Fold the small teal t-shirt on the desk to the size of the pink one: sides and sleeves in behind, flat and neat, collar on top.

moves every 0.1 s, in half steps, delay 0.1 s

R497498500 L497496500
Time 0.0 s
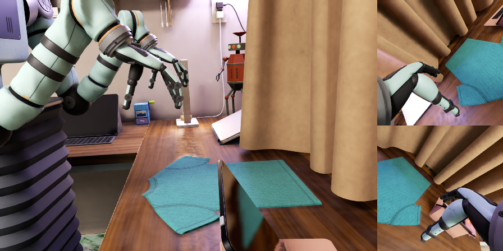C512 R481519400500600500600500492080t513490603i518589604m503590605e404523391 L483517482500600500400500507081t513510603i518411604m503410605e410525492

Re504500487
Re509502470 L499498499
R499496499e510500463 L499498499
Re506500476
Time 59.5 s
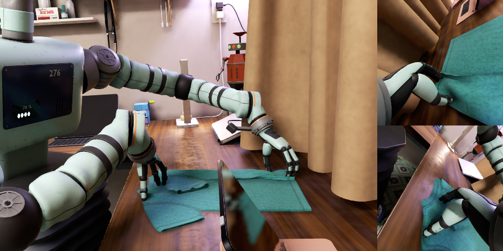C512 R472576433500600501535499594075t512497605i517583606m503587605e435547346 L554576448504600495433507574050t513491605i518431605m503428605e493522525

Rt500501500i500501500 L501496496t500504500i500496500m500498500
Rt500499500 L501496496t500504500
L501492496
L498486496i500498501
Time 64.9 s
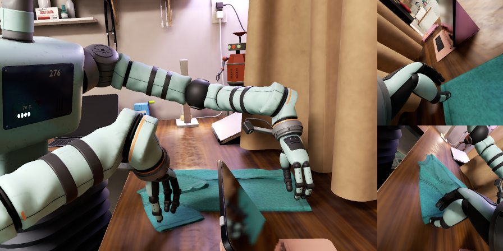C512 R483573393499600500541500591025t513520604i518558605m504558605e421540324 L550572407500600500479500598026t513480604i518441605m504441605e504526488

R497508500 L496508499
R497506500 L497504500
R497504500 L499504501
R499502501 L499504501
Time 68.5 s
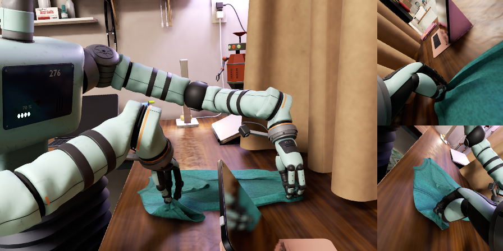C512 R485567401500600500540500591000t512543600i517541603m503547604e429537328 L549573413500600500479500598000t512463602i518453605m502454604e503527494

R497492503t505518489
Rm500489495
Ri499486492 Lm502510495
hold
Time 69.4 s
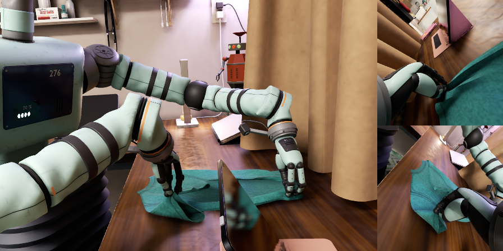C512 R485565403500600500540500591000t510544600i517540602m502547605e430536328 L550573413500600500479500598000t512463602i518454605m502455605e503526495

R501466528 L499486510497500500500t505473485
R501466531496500502500e532482522 L499486513494500500500
R501466534494500500500 L499488513492500500500
R501470537493500499500 L498490511492500500500
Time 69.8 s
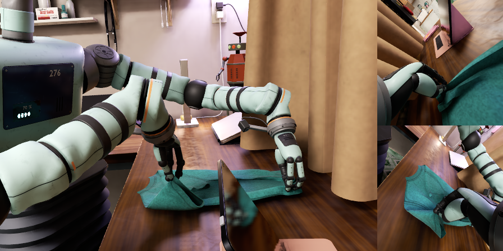C512 R486558410500600496540504591000t510544600i517540602m502547605e437531332 L550570415500600496479504598000t512463603i518453606m502455605e503526498

R500472538492500500500 L499490513492500500500
R501474540490500502500 L499490513490500502500
R501478542490500502500 L499490513490500502500
R501482545489500500500 L499492513489500500500
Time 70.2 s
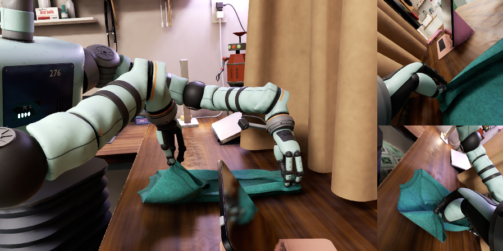C512 R487553418499599489540511591000t510544600i517540602m502547605e446524339 L550569418499599488479511597000t512463603i518453606m502455605e501528502

R501486545489500500500 L498494514486500500500
R501490545489500500500 L498494514486500500500
R501492545489500500500 L498494511487500502500
R501496545489500500500 L498496511487500502500
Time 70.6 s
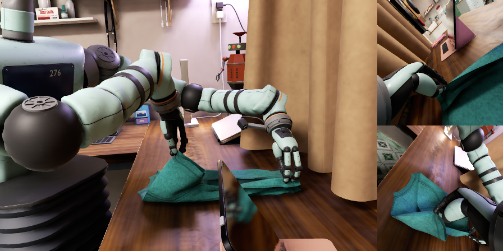C512 R488551429498598479540520589000t510544600i517540602m502547605e453517350 L550568421498598478479521596000t512463603i518453606m502455605e499530506

R501502545489500500500e520488557 L499498510486500500500
R501506545489500500500e517492557 L499498510486500500500
R500510544489500500500e516492556 L499500510487500502500
R501514542490500499500e512496555 L499502510487500502500
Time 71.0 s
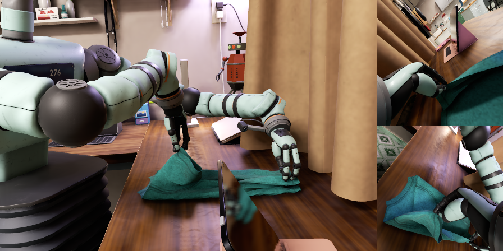C512 R489553439497595470540529587000t510544600i517540602m502547605e458514363 L551569423497595468479531593000t512463603i518453606m502455605e496534509

R501516540490500499500e507498554 L497500509489500500500
R501518537492500500500 L497502509490500499500
R501522534493500499500 L497504506492500500500
R500522533493500499500 L499502504493500502500
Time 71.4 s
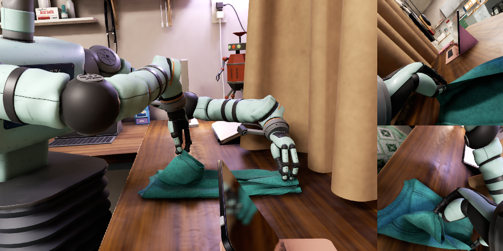C512 R490558447496593463540535585000t510544600i517540602m502547605e459514374 L551570425496592461479538590000t512463603i518453606m502455605e494537510

R500524530494500500500e500498541 L497502503493500502500
R499526527497500500500e501490534 L497504500494500500500
R499524524499500499500e501486531 L497504500
R499524521499500499500e501488528 L496504499497500500500
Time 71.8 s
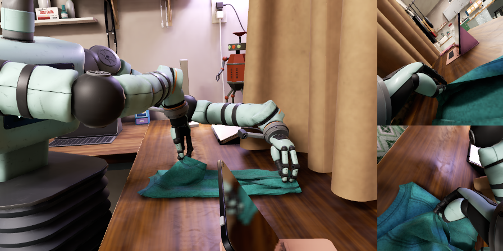C512 R490564453496591460540539583000t510544600i517540602m502547605e459511382 L551571425496590457478541589000t512463603i518453606m502455605e493539509

R499524518e501488525 L497502497
R499524516e499494521 L499504499
R499522513e496508519 L497502500
R496520510e493522516 L496504499
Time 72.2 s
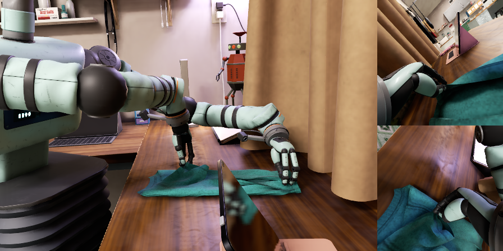C512 R491570457496591459540539583000t510544600i517540602m502547605e459510387 L551573425495590456478542588000t512463603i518453606m502455605e492540509

R496518507e492530512 L497502500
R497514506e492528512 L497502500
R497508503
hold
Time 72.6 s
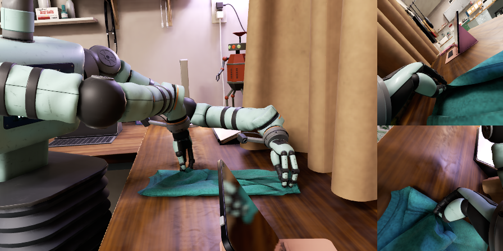C512 R491574459496591459540539583000t510544600i517540602m502547605e458515389 L551574425495590456478542588000t512463603i518453606m502455605e492541509

hold
R499496499
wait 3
R497496497
hold
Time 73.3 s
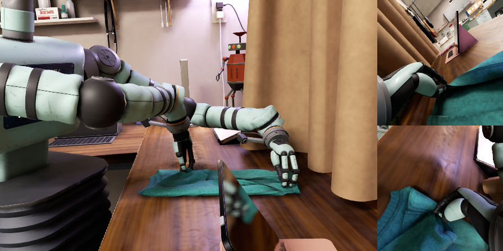C512 R491574459496591460540539583000t510544600i517540602m502547605e458515389 L551574425495590456478542588000t512463603i518453606m502455605e492541509

hold
hold
R499496501506500500500t505516491i499489494 L497498503507500498500t504476487i498521490m502509496
R500496506510500498500t504505498i500497498m502494497e503498491 L496498504513500498500t502487495i498512495m502504498
R502496504510500498500t502490503i500507502m502501499 L496496504513500498500t501503501i499500499m501497500
